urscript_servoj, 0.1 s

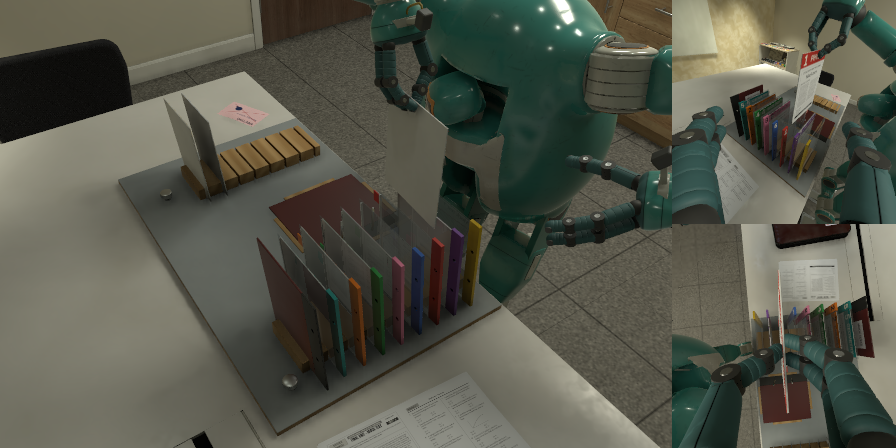R joints 117 45 -57 105 110 -82 103, 364 68 445, 10 41 -90, 98 -19 2, 0, tips 0 -7 144, 12 6 146, -12 6 145. L joints 113 136 -108 120 -7 60 -172, 328 334 403, 40 -87 -27, -89 -44 9, 126, tips 0 75 145, 12 -74 147, -12 -74 147. Torso joints 467. Base. Camera 992 632 947, -48 -57 -67, -76 65 0
servoj([2.0480, 0.7839, -0.9954, 1.8353, 1.9209, -1.4315, 1.8037]) # right
rq_move(255) # right
set_thumb([0.000, -0.007, 0.144]) # right
set_index([0.012, 0.006, 0.146]) # right
set_middle([-0.012, 0.006, 0.145]) # right
servoj([1.9765, 2.3731, -1.8815, 2.1002, -0.1212, 1.0458, -2.9991]) # left
rq_move(0) # left
set_thumb([0.000, 0.075, 0.145]) # left
set_index([0.012, -0.074, 0.147]) # left
set_middle([-0.012, -0.074, 0.147]) # left
set_torso([0.467])
set_base([0.000, 0.000, 0.0000])

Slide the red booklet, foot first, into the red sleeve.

servoj([2.0312, 0.7844, -1.0021, 1.8483, 1.9054, -1.4199, 1.8035]) # right
set_thumb([0.000, 0.018, 0.128]) # right
set_index([0.012, -0.015, 0.134]) # right
set_middle([-0.012, -0.014, 0.135]) # right
servoj([1.9764, 2.3736, -1.8809, 2.1010, -0.1214, 1.0456, -2.9987]) # left
set_base([0.000, 0.000, -0.0001])
